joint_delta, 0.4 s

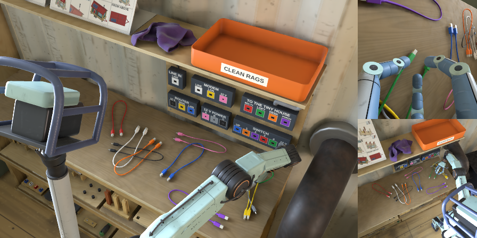R joints 20 64 46 -148 -104 100, 531 -73 68, -38 66 -65, 65 69 33, 29, tips 0 -22 146, 19 11 147, -20 11 147. Torso joints 283. Base. Camera -353 -337 1298, 61 37 -70, 51 -86 0

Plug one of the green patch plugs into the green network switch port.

R470550431467457466501t500499500i501501500m500500500 B500500500
